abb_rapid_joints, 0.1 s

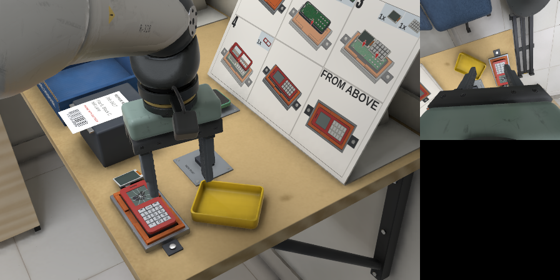R joints -20 19 22 98 -8 64 -34, 430 302 115, 0 0 -100, -98 20 0, 64. Torso joints 364. Camera 213 -173 571, 39 69 -61, 85 -52 -5
MoveAbsJ [-20.1,19.2,22.1,98.2,-8.1,64.2,-34.0], vmax, fine, tool0;
g_MoveTo 64.0;
Set_torso [363.7];

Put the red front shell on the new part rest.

MoveAbsJ [-24.1,22.6,24.6,96.5,-10.5,63.2,-36.0], vmax, fine, tool0;
